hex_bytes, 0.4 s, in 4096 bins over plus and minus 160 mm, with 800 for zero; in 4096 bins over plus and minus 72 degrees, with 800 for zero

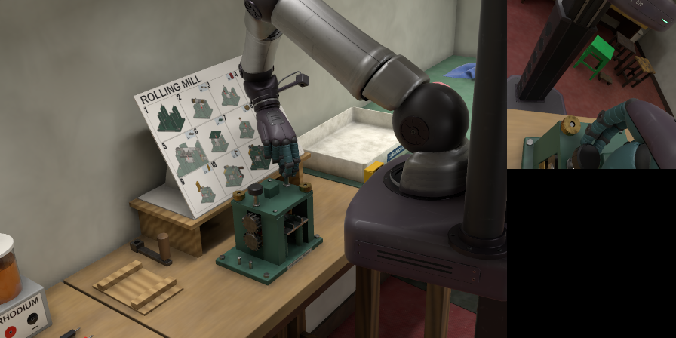R 33 614 1320, 0 100 0, 34 0 -94, 25, tips 15 26 124, 24 67 125, 6 66 125, -10 43 56, -22 42 51. Camera 798, -3 42 91, 100 6 0

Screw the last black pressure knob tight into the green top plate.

8027FF800800800800B577EB74E82A81187A81280586A814800800800800800800
